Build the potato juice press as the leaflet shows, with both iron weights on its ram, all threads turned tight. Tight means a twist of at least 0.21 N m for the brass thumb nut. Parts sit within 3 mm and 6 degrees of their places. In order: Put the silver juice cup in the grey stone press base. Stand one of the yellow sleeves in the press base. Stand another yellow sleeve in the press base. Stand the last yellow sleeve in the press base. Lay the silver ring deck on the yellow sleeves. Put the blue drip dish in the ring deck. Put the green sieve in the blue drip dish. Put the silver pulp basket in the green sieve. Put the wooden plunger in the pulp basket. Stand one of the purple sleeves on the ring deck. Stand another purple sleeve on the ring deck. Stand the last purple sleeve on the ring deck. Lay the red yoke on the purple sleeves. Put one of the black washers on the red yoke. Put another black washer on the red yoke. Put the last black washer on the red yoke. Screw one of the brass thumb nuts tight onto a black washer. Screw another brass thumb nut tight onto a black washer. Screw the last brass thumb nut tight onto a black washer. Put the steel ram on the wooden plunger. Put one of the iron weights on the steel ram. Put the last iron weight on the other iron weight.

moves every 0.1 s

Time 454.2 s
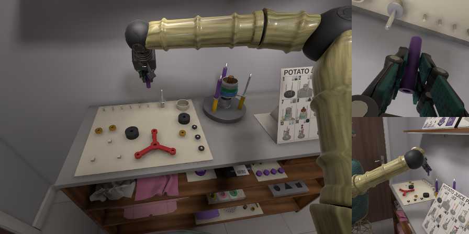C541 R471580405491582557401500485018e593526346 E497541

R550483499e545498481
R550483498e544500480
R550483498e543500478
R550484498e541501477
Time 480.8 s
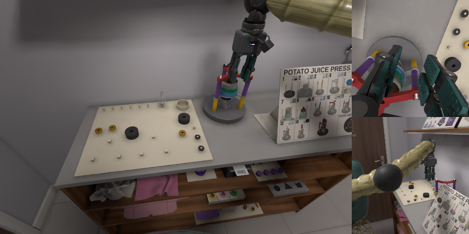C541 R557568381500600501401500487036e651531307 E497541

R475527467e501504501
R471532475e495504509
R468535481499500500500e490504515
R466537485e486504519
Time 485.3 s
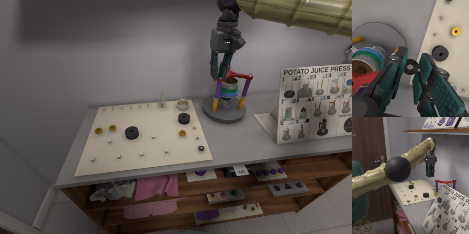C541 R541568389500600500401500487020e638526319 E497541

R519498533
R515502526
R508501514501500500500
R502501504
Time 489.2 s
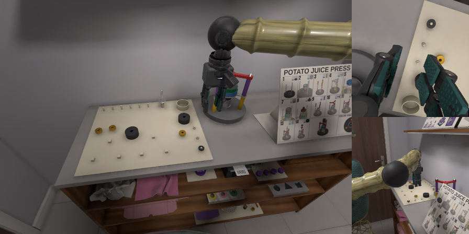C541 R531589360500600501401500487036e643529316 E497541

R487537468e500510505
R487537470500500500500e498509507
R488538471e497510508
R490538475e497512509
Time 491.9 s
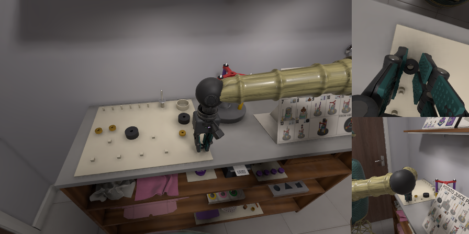C541 R525620344500600500401500487020e641539322 E497541

R506469507e506491490
R512463514e509490486
R517461518e511491484
R521461522e512493484
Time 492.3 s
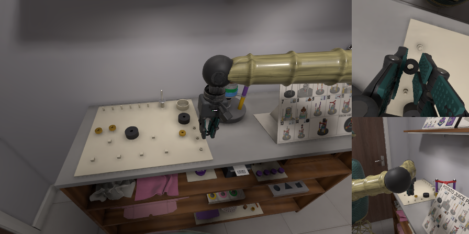C541 R530604350499600500401499487020e645535317 E497541

R524463526e511494485
R526464529e510495486
R527465530e508496488
R527464530e506495490
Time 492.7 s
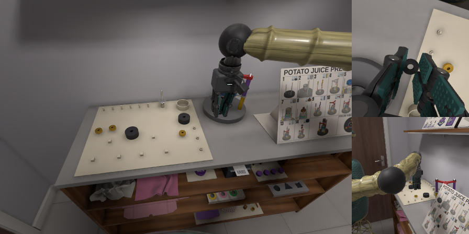C541 R541589362499600500401499487020e650534310 E497541

R528465531e504495492
R528466532e503496494
R530469533
R531473534
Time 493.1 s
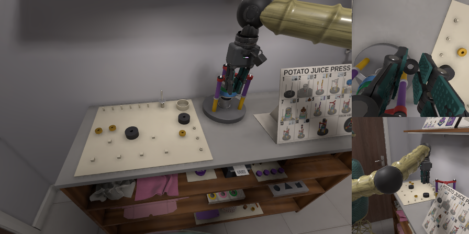C541 R554574375499600500401499487020e652532307 E497541

R533480537
R534488539e499503503
R535495540e499506505
R535501539e499506505
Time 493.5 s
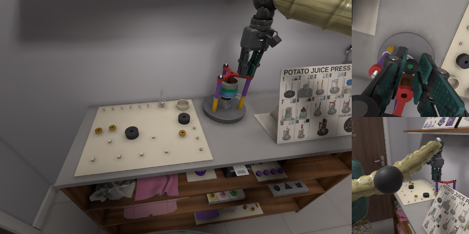C541 R569568392499600500401499487020e652532308 E497541

R529503532
R521502524
R510500513
R502500504
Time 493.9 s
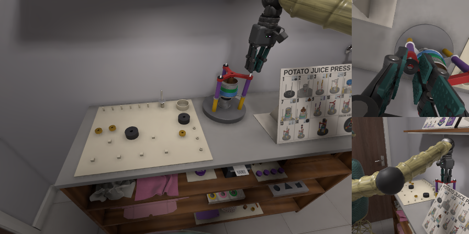C541 R578568402500600500401500487020e651533309 E497541

hold
hold
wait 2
R499500500
R498500500
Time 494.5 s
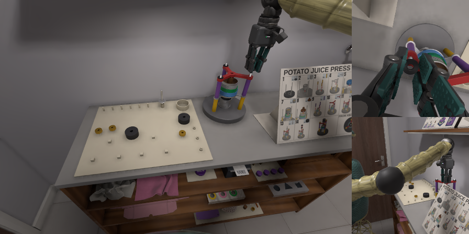C541 R578569403500600500401500487020e651533309 E497541

hold
hold
hold
R500504499
R500507499
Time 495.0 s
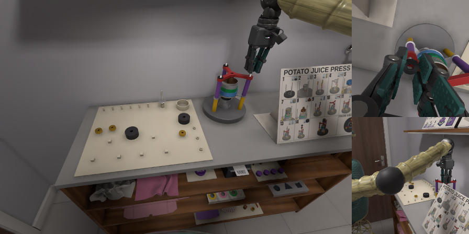C541 R578570402500600500401500487020e651534309 E497541

R500509500
R500509500
R499509500
R499508499
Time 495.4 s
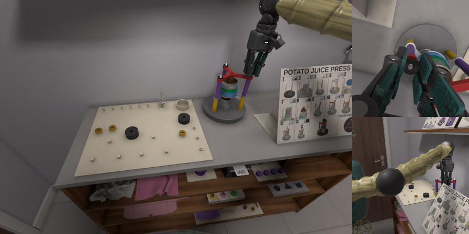C541 R578574403500600500401500487020e651535309 E497541

R499505499
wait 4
R500499500
hold
hold
hold
R499499500500500500516
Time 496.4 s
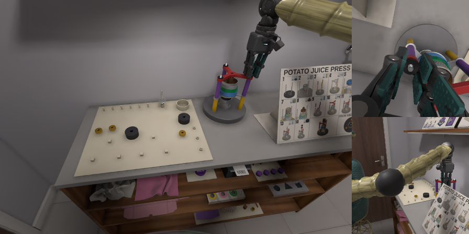C541 R578575402500600500401500487020e652535309 E497541

Re501504501
hold
hold
hold
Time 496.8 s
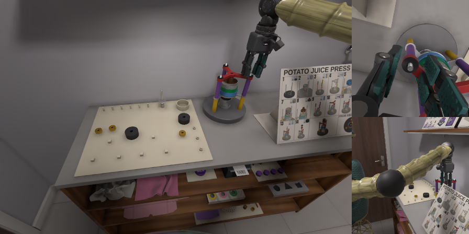C541 R578575403500600500401500487036e652536309 E497541

hold
R499490499500499500500
R496481498
R485480492500495500500
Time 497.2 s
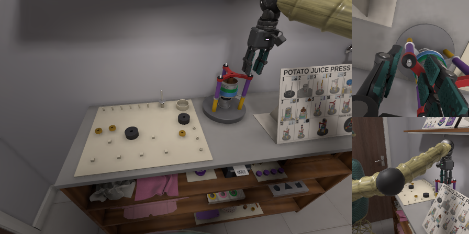C541 R577570402500600501401500486036e651534309 E497541

R472487485500491500500
R462494480500488500500e492496507
R457497477500486500500e490496509
R454499476499486500500e488494510
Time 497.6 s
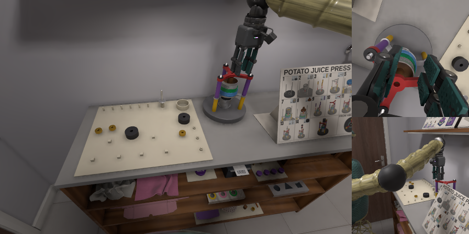C541 R561567393500600501405500467036e648531311 E497541

R453500476499486500503e487493511
R454504476500485500500e487495512
R456510477500485501500e486496513
R458517478499487501500e486498513
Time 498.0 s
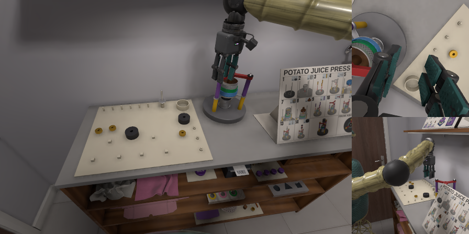C541 R541570383500600501415500448039e642529317 E497541

R460524479499488501500e486503515
R463530481500488500500e487506516
R465533482500488500500e487507516
R467536482499489501500e486509517
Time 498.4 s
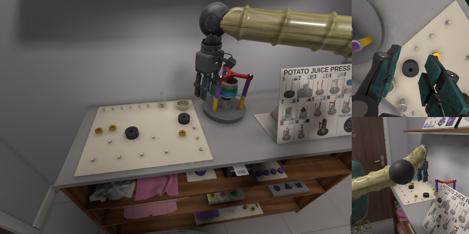C541 R526583374500600500425501433039e635530324 E497541

R468537483499490501500e486511517
R470537484500491501500e485511517
R470538484500491501500e483512518
R472540486500491501500e483513518
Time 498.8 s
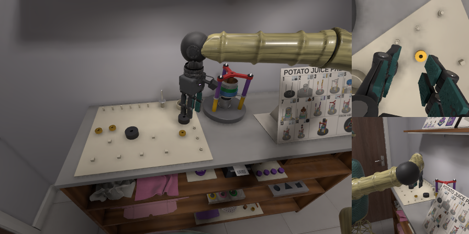C541 R512599367500600500436500424039e628534331 E497541

R476540488500492500500e485514517
R485534492500495500500e489514513
R492527495500497501500e494512508
R496515498500499501500e500507503
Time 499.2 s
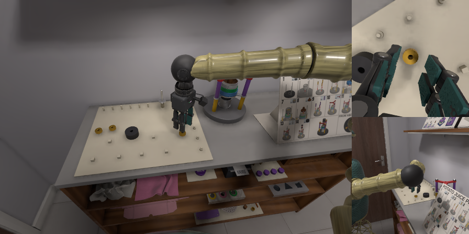C541 R507613364500600500441500419039e623540337 E497541

hold
hold
hold
R500507500
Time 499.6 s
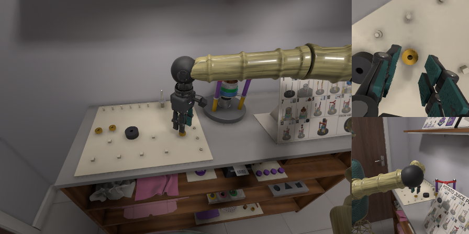C541 R506614364500600500441500419039e623540337 E497541

R500515500
R500519500
R500518500e501509503
R500516499e501510503
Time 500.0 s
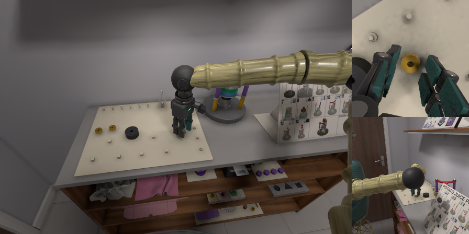C541 R507622364500600500441500419039e622543338 E497541

R500513499e501508502
hold
R499501500
R499500500500500500475
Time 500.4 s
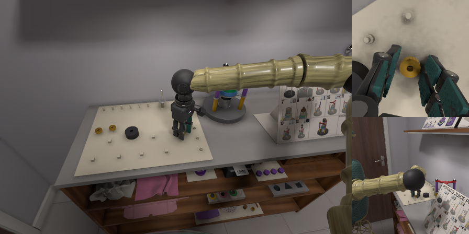C541 R507624364500600500441500419039e622545339 E497541

hold
R500500500
hold
hold
hold
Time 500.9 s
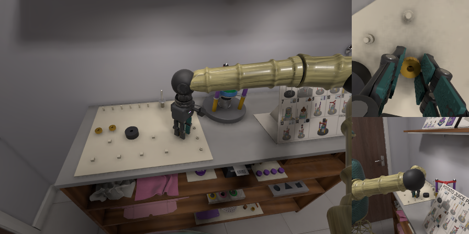C541 R507624364500600500441500419026e622545339 E497541

R500485500
R501470501500499500500e501487495
R504461506500496500500e506486492
R509461511500492500500e507487491
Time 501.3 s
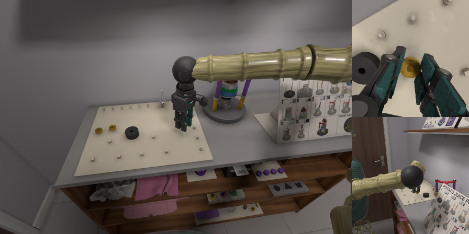C541 R508612366499600500444500417026e624541337 E497541

R514460517500488500500e509489490
R517460521500485500500e509490490
R519462523500483500500e508493491
R520463525500483499500e508494492
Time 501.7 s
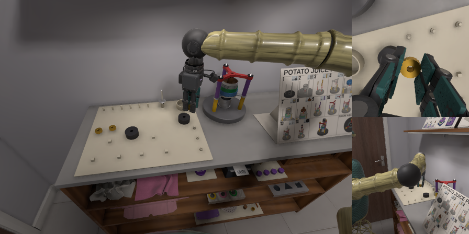C541 R516595375499600500465499406026e628537333 E497541

R521465525500482499500e506496494
R521465526500481500500
R521465526501481500500
R521465527501482500500e502494496
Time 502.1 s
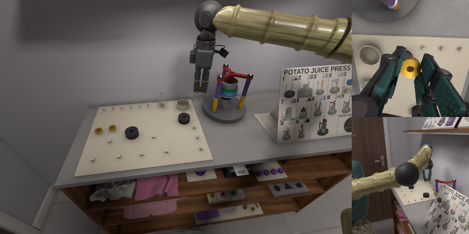C541 R525579387499600500492500400026e630535330 E497541

R523467529501483499500e501497498
R526471533500484499500e500498499
R529477536500487500500e499499500
R531483538500490500500e499501501
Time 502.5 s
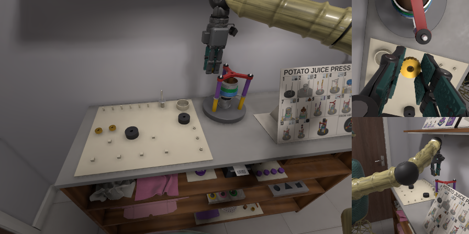C541 R537567401499600499514499401026e630534329 E497541

R533491541e498500502
R533498542501498499500e496491499
R532501541e494490500
R531501539e493497504
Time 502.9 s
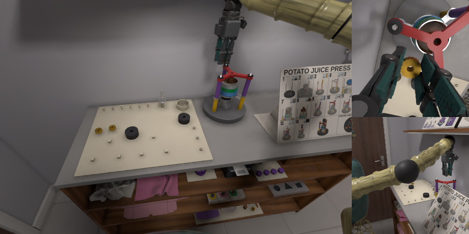C541 R551566419499600499518499402026e629532330 E497541

R526501533e494503506
R520502525
R511501513
R502500504
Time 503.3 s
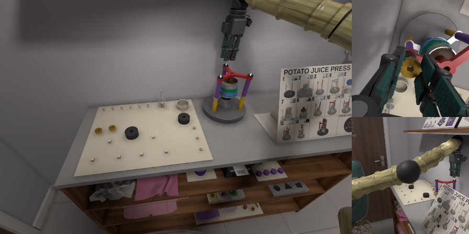C541 R559567428500600499518499402026e626533332 E497541

hold
hold
hold
hold
R500504500
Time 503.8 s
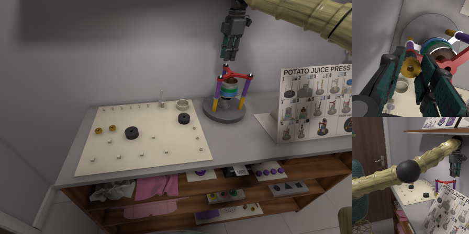C541 R558567428500600500518500402026e626533332 E497541

R500509500
R500512500
R500511500
hold
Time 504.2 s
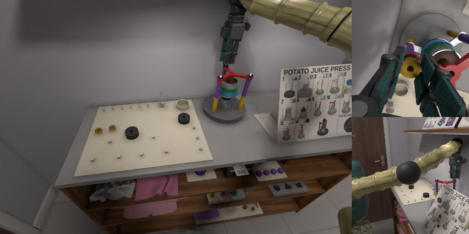C541 R559571428500600500518500402026e627534332 E497541

R500501500
hold
hold
R500500500500521500500e500500500
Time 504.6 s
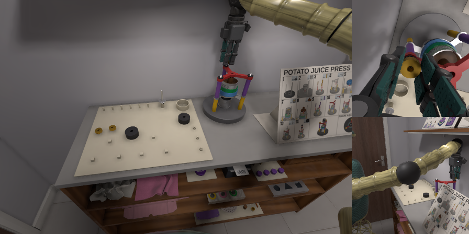C541 R559572428500600500514500401026e627534332 E497541

R500500500500543500500
R500500500500551500500e500494498
R500500500500551499500
R500500500500551499500e498493498
